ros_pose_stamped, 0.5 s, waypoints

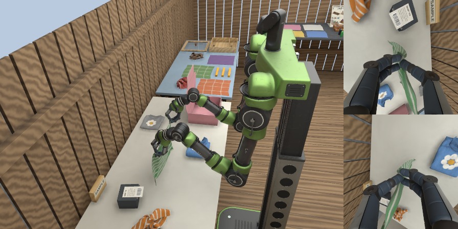R 566 -185 296, 37 0 -93, -87 -34 -35, 0, tips 0 -4 141, 12 6 144, -12 6 145. L 567 127 296, 38 0 -93, 87 -35 36, 0, tips 0 6 142, 12 -6 144, -12 -7 144. Base. Camera 152 1161 1299, 24 -79 -56, -97 -24 -7
right_pose: {position: {x: 0.5664, y: -0.1852, z: 0.2963}, orientation: {x: -0.804, y: 0.564, z: -0.157, w: 0.108}}
right_gripper: {position: 0.0000}
right_thumb: {thumb_x: 0.0000, thumb_y: -0.0041, thumb_z: 0.1411}
right_index: {index_x: 0.0115, index_y: 0.0065, index_z: 0.1445}
right_middle: {middle_x: -0.0115, middle_y: 0.0063, middle_z: 0.1446}
left_pose: {position: {x: 0.5667, y: 0.1272, z: 0.2960}, orientation: {x: 0.806, y: 0.560, z: 0.157, w: 0.111}}
left_gripper: {position: 0.0000}
left_thumb: {thumb_x: 0.0000, thumb_y: 0.0065, thumb_z: 0.1416}
left_index: {index_x: 0.0115, index_y: -0.0063, index_z: 0.1440}
left_middle: {middle_x: -0.0115, middle_y: -0.0071, middle_z: 0.1442}
base: {forward: 0.0000, left: 0.0000, turn_left: 0.000}

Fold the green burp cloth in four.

right_pose: {position: {x: 0.5491, y: -0.1860, z: 0.3268}, orientation: {x: -0.799, y: 0.561, z: -0.178, w: 0.123}}
right_thumb: {thumb_x: 0.0000, thumb_y: 0.0099, thumb_z: 0.1329}
right_index: {index_x: 0.0115, index_y: -0.0076, index_z: 0.1375}
right_middle: {middle_x: -0.0115, middle_y: -0.0071, middle_z: 0.1379}
left_pose: {position: {x: 0.5501, y: 0.1277, z: 0.3269}, orientation: {x: 0.802, y: 0.557, z: 0.176, w: 0.125}}
left_thumb: {thumb_x: 0.0000, thumb_y: -0.0091, thumb_z: 0.1331}
left_index: {index_x: 0.0115, index_y: 0.0063, index_z: 0.1382}
left_middle: {middle_x: -0.0115, middle_y: 0.0061, middle_z: 0.1380}
base: {forward: 0.0000, left: -0.0001, turn_left: 0.000}
